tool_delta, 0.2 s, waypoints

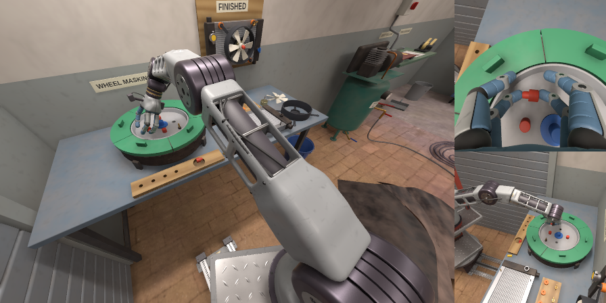R -370 418 546, -42 83 -37, -66 -1 75, 44, tips 18 -30 147, 18 30 146, -18 21 145, -18 -21 145. Base. Camera 551, 0 72 69, 100 0 0

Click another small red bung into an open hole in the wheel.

R498503499499503504500t500500500i500500500m500490497r500510497 B500500500
